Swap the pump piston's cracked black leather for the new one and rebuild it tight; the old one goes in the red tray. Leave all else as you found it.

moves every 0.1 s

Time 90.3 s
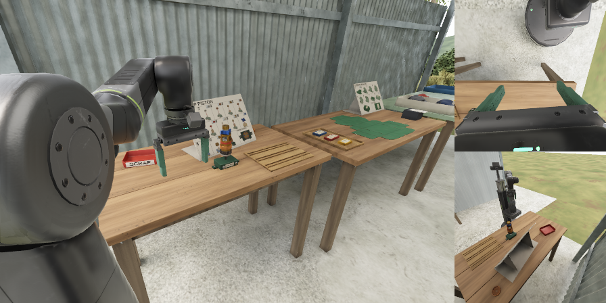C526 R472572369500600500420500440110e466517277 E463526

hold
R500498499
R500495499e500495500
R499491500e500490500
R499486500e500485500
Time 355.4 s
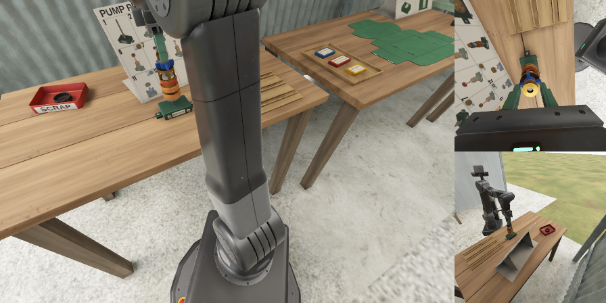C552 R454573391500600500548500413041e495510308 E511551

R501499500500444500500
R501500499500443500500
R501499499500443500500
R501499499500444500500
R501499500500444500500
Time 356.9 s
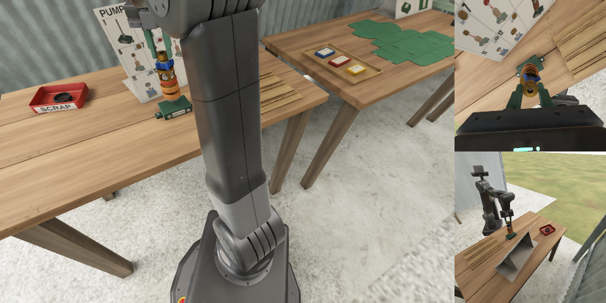C552 R454573391501600499600499491031e495510309 E511551

R501499499501560500500
R501499499501560500500
R501499499500561500500
R501499499500561500500
R500499500500561500500
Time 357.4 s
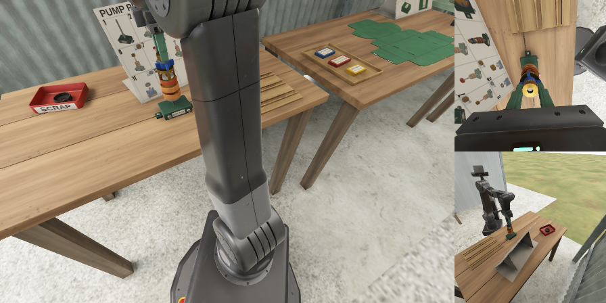C552 R454573391501600499536499407031e495510309 E511551

R500499500500561500500
R500499500501561500500
R500499500501561500500
R500499500501561500500
R500499500501561500500
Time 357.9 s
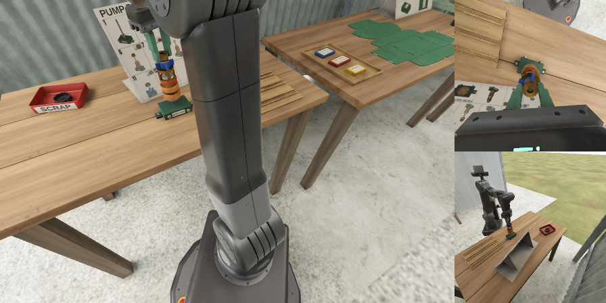C552 R454573391500600499431500428031e495510309 E511551

R500499500501561500500
R500499501501561500500
R501499501501561500500
R501499501501561500500
R501499501501561500500
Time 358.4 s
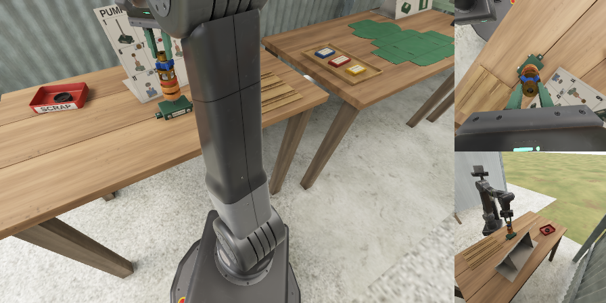C552 R454573391500600500405500531031e495510308 E511551

R501499501501561500500
R501499501500561500500
R501499501500561500500
R501499500501561499500
R501499500500561499500
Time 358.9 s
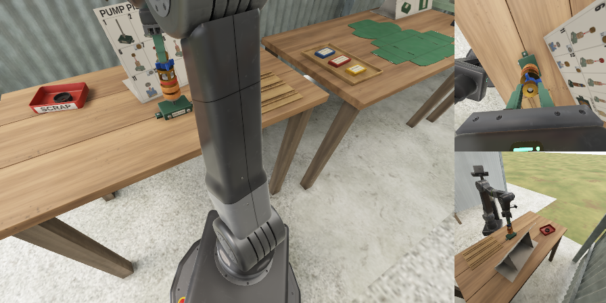C552 R454574391501600500487500599031e495510308 E511551

R502499500500561500500
R502499500501561500500
R502499500500557500510
R501499500500536500509
hold
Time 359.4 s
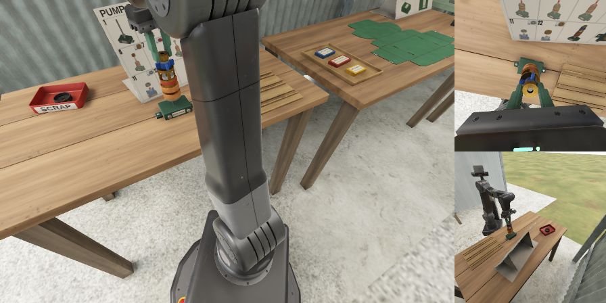C552 R454574391500600500568500573031e495510309 E511551

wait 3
R501499499
hold
hold
R501500499500476500500
R501500499500451500500
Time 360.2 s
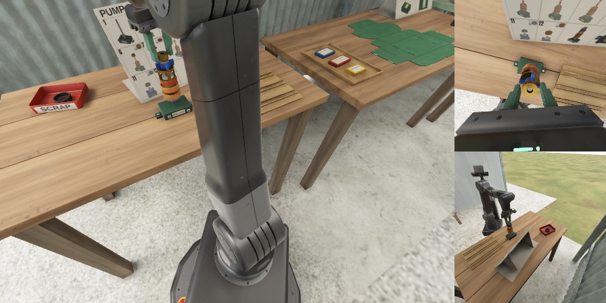C552 R454573391501600500558500582040e495510309 E511551

R501499499500440500500
R501499499500439500500
R501499500500439500500
R501499500500439500500
R501499499500439500500
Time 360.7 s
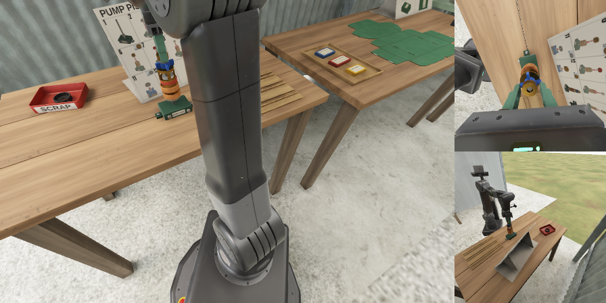C552 R454573391501600501452500588040e495510308 E511551

R501500499500439500500
R501500499500440500500
R501499499499440500500
R501499499499439500500
R501500500500439500500
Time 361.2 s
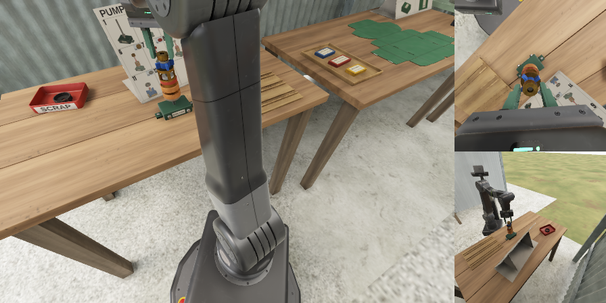C552 R454573391500600500400500495040e495510308 E511551

R501500500500439500500
R501499499500439500500
R500499499500439500500
R500499499500439500500
R501499499500440500500
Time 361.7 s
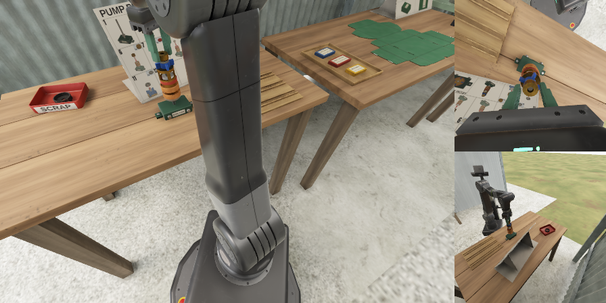C552 R454573391500600500462500408040e495510309 E511551

R501499499500440500500
R501499499500439500500
R501500500500439500500
R501500500500439500500
R501499499500439500500
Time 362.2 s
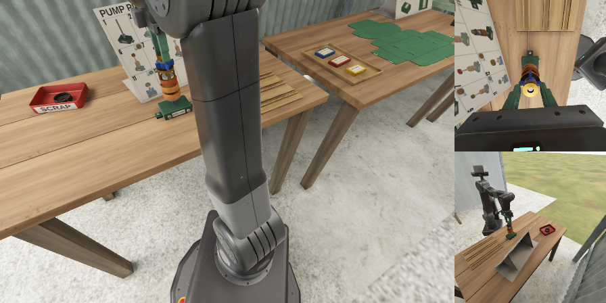C552 R454573391500600499566499425040e495510309 E511551

R501499499500439500500
R501499499500439500500
R501500500500440500500
R501500500500444500460
R501499499500464500500
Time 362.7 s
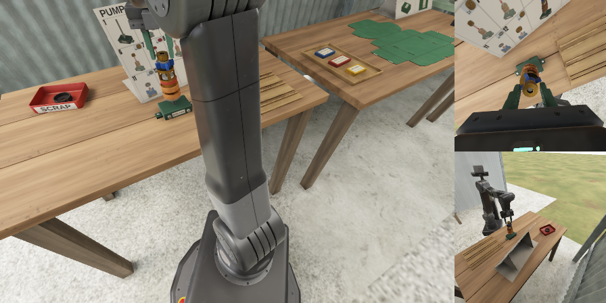C552 R454573391501600500597499525040e495510309 E511551

R501499499
R501499499500498501500
hold
R501500500500500500500
R501500500500504500500
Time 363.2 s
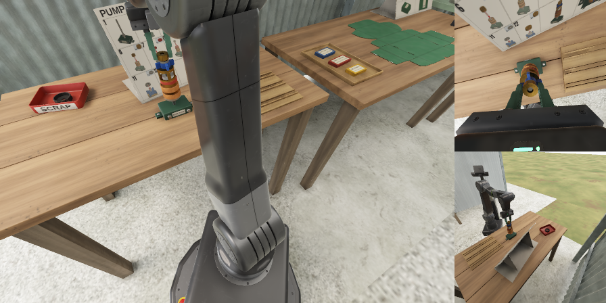C552 R454573391501600500593499536031e495510309 E511551

R501500500500525500500
R501500500500548500500
R501500499500559500500
R501500499500560500500
R501500499500560500500
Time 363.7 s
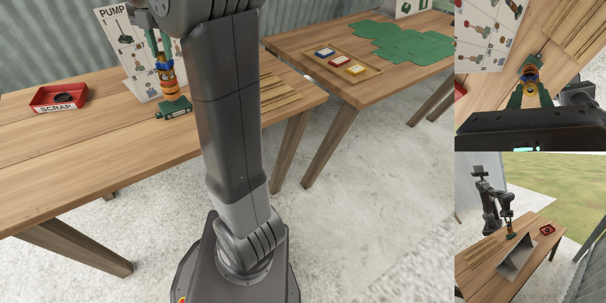C552 R454573391500600499591499458031e495510309 E511551

R501500500500561500500
R501500500500561500500
R501500500501561500500
R500500500501561500500
R500500500500561500500
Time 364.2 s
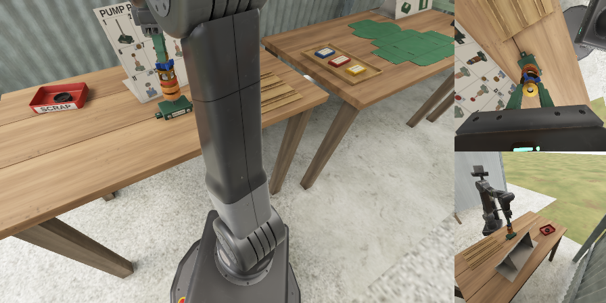C552 R454573391500600500502500400031e495510309 E511551

R500500500500561500500
R500500500500561500500
R501500500500561500500
R501500500500561500500
R501500500500561500500
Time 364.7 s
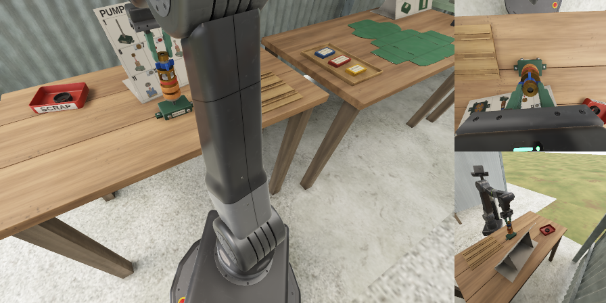C552 R454574391500600500411500455031e495510308 E511551

R501500500500561500500
R501500500500561500500
R501500500500561500500
R501500500500561500500
R501500500500561500500
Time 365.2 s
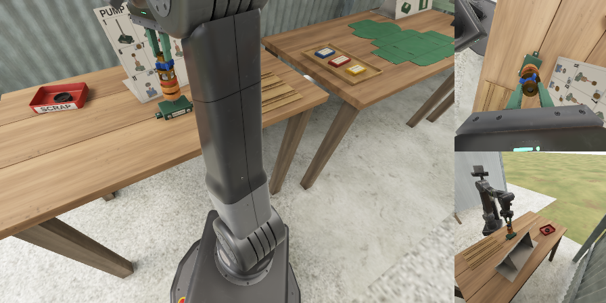C552 R454574391500600500421500561031e495510308 E511551

R501500500500561500500
R501500500500561500500
R501500500500561500500
R501499500500561500500
R501499500500561500500
